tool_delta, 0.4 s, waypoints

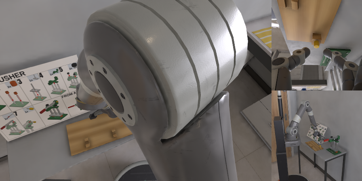R -11 701 295, 35 91 24, -48 -5 88, 32, tips 0 -29 175, 30 122 160, 0 27 178, -30 125 157. Base. Camera 804, 6 87 49, 100 -7 0

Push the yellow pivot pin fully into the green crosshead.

R499500542500500500499t500500500i500504497m500500500r500500500 B500500500
